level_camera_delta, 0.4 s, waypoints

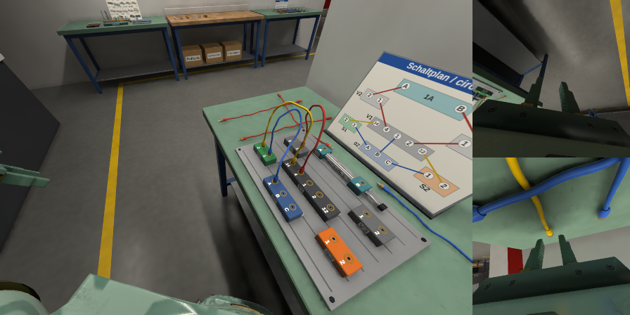R 765 468 -15, 69 67 26, -34 -1 94, 30. L -466 323 230, 20 90 38, -89 1 46, 34. Base. Head 12 47. Camera 503, 0 74 68, 100 0 0

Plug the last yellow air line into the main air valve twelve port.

R499511500501498499500 L500500500 B500500500 E500500
